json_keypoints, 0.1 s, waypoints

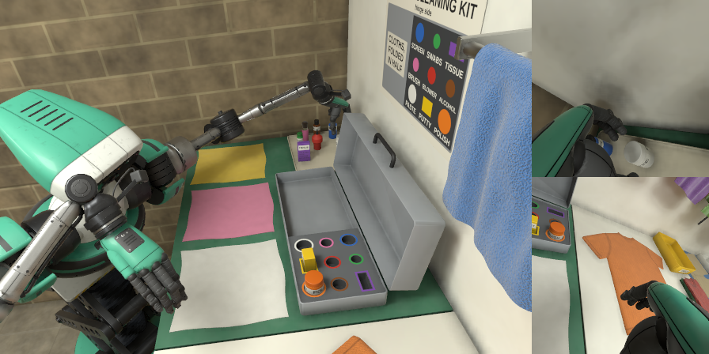R 488 -92 173, 0 0 -100, 100 0 0, 96, tips 15 -12 123, 21 106 124, 4 106 125, -13 107 122, -28 104 102. L 455 775 100, 0 0 -100, -19 -98 0, 51, tips 15 -13 125, 24 -80 125, 6 -80 126, -10 -40 66, -22 -39 60. Base. Camera 967 -340 707, -52 66 -55, 82 56 -10
{"right": {"points": [488.0, -91.9, 293.3, 430.2, -92.2, 173.3, 546.2, -92.4, 173.4], "thumb": [14.9, -12.0, 123.1], "index": [21.1, 105.6, 124.2], "middle": [3.9, 106.3, 125.3], "ring": [-12.5, 106.7, 121.6], "little": [-28.1, 104.4, 102.2]}, "left": {"points": [454.0, 774.9, 219.7, 447.7, 739.7, 99.7, 461.3, 809.8, 99.6], "thumb": [15.3, -13.4, 124.6], "index": [24.3, -79.8, 125.4], "middle": [6.5, -79.8, 125.6], "ring": [-9.8, -39.9, 65.8], "little": [-21.7, -39.0, 59.7]}, "base": [0.0, 0.0, 0.000]}

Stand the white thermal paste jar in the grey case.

{"right": {"points": [488.7, -91.8, 292.5, 430.6, -91.7, 172.5, 546.6, -91.7, 172.4]}, "left": {"points": [455.0, 781.4, 194.7, 448.5, 746.8, 74.5, 463.1, 816.7, 74.8], "index": [24.3, -80.0, 125.5], "ring": [-9.9, -39.9, 65.7], "little": [-21.5, -39.0, 59.7]}, "base": [0.1, 0.1, -0.001]}
